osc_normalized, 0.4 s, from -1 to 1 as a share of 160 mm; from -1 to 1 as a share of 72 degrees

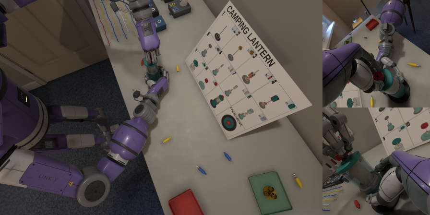R 521 -6 53, -1 94 -33, 100 1 0, 49, tips 16 14 124, 25 78 125, 6 78 126, -10 43 56. L 521 1 160, 0 0 -100, 6 100 0, 20, tips 15 -29 124, 24 -64 125, 6 -65 125, -10 -40 66. Base. Camera 457 -393 681, 5 32 -94, 93 -37 -8

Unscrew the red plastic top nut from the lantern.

[0.000, 0.000, 0.000, 0.000, 0.000, 0.000, 0.28, 0.000, 0.000, 0.000, 0.000, 0.000, 0.000, 0.000, 0.000, 0.000, 0.000, 0.000, 0.000, -0.003, 0.000, -0.004, -0.001, -0.001, 0.510, 0.95, 0.010, -0.095, -0.042, -0.006, 0.056, -0.017, 0.001, 0.054, -0.018, 0.000, 0.000, -0.026, 0.000, 0.000, 0.000]
